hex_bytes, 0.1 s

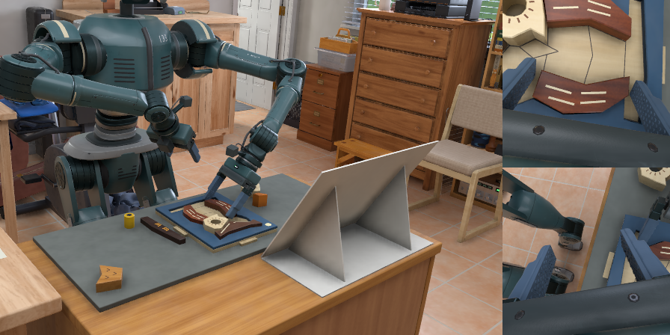R -150 484 1377, 26 76 60, 92 0 -39, 73. L -43 592 1305, -51 79 -34, -57 -1 82, 106. Base. Camera 633, 2 35 94, 100 -7 0

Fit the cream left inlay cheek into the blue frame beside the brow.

80080080080080080055B82A8017C98008008000A5800800800
